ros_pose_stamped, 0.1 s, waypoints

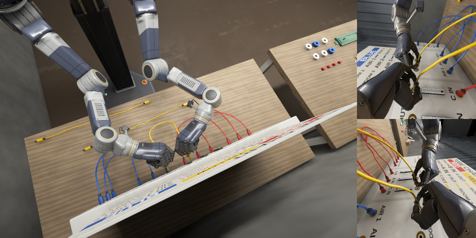R 724 66 217, 76 23 -61, 0 94 34, 2, tips 17 35 107, 18 59 108, 6 45 62, -10 44 55, -22 42 51. L 720 153 218, 77 -22 -60, -1 94 -34, 3, tips 17 -34 107, 19 -58 109, 6 -45 63, -10 -43 55, -22 -42 51. Base. Camera 742 43 868, -24 20 -95, 39 92 9
right_pose: {position: {x: 0.7242, y: 0.0661, z: 0.2174}, orientation: {x: 0.071, y: 0.895, z: 0.158, w: 0.411}}
right_gripper: {position: 0.0022}
right_thumb: {thumb_x: 0.0168, thumb_y: 0.0346, thumb_z: 0.1066}
right_index: {index_x: 0.0184, index_y: 0.0587, index_z: 0.1085}
right_middle: {middle_x: 0.0064, middle_y: 0.0448, middle_z: 0.0624}
right_ring: {ring_x: -0.0104, ring_y: 0.0436, ring_z: 0.0555}
right_little: {little_x: -0.0221, little_y: 0.0421, little_z: 0.0505}
left_pose: {position: {x: 0.7204, y: 0.1527, z: 0.2182}, orientation: {x: -0.077, y: 0.891, z: -0.157, w: 0.418}}
left_gripper: {position: 0.0026}
left_thumb: {thumb_x: 0.0174, thumb_y: -0.0342, thumb_z: 0.1070}
left_index: {index_x: 0.0186, index_y: -0.0582, index_z: 0.1086}
left_middle: {middle_x: 0.0062, middle_y: -0.0453, middle_z: 0.0627}
left_ring: {ring_x: -0.0101, ring_y: -0.0430, ring_z: 0.0553}
left_little: {little_x: -0.0219, little_y: -0.0417, little_z: 0.0505}
base: {forward: 0.0000, left: 0.0000, turn_left: 0.000}

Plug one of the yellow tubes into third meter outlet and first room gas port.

right_pose: {position: {x: 0.7237, y: 0.0650, z: 0.2180}, orientation: {x: 0.072, y: 0.894, z: 0.158, w: 0.412}}
right_gripper: {position: 0.0005}
right_thumb: {thumb_x: 0.0188, thumb_y: 0.0485, thumb_z: 0.0981}
right_index: {index_x: 0.0214, index_y: 0.0446, index_z: 0.1000}
right_middle: {middle_x: 0.0064, middle_y: 0.0458, middle_z: 0.0609}
right_ring: {ring_x: -0.0108, ring_y: 0.0439, ring_z: 0.0542}
right_little: {little_x: -0.0221, little_y: 0.0431, little_z: 0.0495}
left_pose: {position: {x: 0.7191, y: 0.1526, z: 0.2184}, orientation: {x: -0.078, y: 0.892, z: -0.156, w: 0.418}}
left_gripper: {position: 0.0000}
left_thumb: {thumb_x: 0.0184, thumb_y: -0.0491, thumb_z: 0.0975}
left_index: {index_x: 0.0212, index_y: -0.0426, index_z: 0.0991}
left_middle: {middle_x: 0.0062, middle_y: -0.0457, middle_z: 0.0608}
left_ring: {ring_x: -0.0102, ring_y: -0.0436, ring_z: 0.0545}
left_little: {little_x: -0.0219, little_y: -0.0427, little_z: 0.0495}
base: {forward: 0.0004, left: 0.0000, turn_left: 0.001}
